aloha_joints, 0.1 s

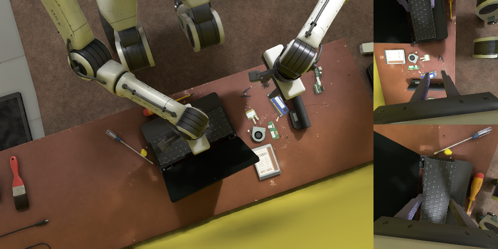R joints 42 0 -45 66 28 -97 124, 503 -43 461, 1 0 -100, -99 -11 0, 87. L joints 53 41 -61 101 64 -97 -33, 452 211 552, 0 0 -100, -99 -10 0, 39. Torso joints 96. Camera 610 -95 1523, -14 5 -99, 32 95 0
[0.928, 0.721, -1.071, 1.768, 1.117, -1.696, -0.569, 0.30, 0.726, 0.005, -0.780, 1.157, 0.487, -1.698, 2.168, 0.68, 0.096]

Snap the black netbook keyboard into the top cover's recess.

[0.928, 0.721, -1.072, 1.768, 1.117, -1.697, -0.569, 0.30, 0.721, 0.006, -0.780, 1.150, 0.485, -1.688, 2.164, 0.64, 0.096]
